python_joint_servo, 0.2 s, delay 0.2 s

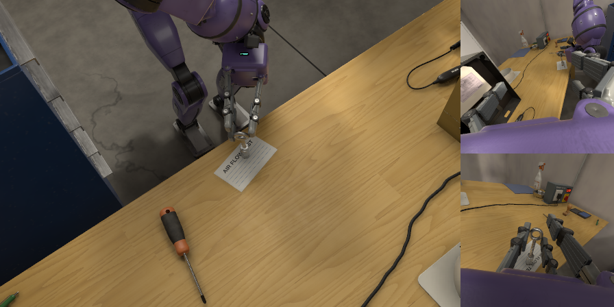R joints 136 44 -129 124 -138 115 159, 610 -196 116, 74 -64 -21, -65 -76 0, 29. L joints 36 51 40 119 111 -76 140, 536 254 285, 48 -85 -20, -88 -47 -11, 128. Torso joints 299. Camera 1051 -440 841, -47 22 -85, 57 82 -10
right.servo_j([2.366, 0.764, -2.256, 2.162, -2.405, 2.010, 2.770])
right.gripper.move(0.029)
left.servo_j([0.634, 0.886, 0.696, 2.069, 1.932, -1.318, 2.444])
left.gripper.move(0.128)
torso.move(0.299)

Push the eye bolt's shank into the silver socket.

right.servo_j([2.404, 0.625, -2.377, 2.124, -2.320, 2.011, 2.913])
right.gripper.move(0.022)
